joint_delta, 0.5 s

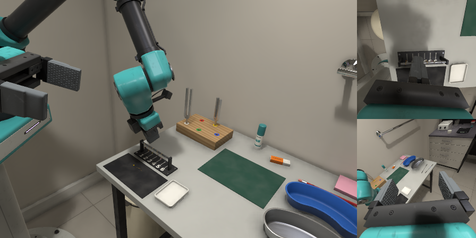R joints -17 10 145 23 -53 149, 495 -224 339, 97 4 -23, 5 -100 0, 94. L joints -15 50 102 117 -41 -72, 580 76 79, 24 24 -94, 68 -74 -1, 0. Camera 700 -536 480, -6 88 -47, 99 10 6

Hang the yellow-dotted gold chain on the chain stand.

L480508524466627211501
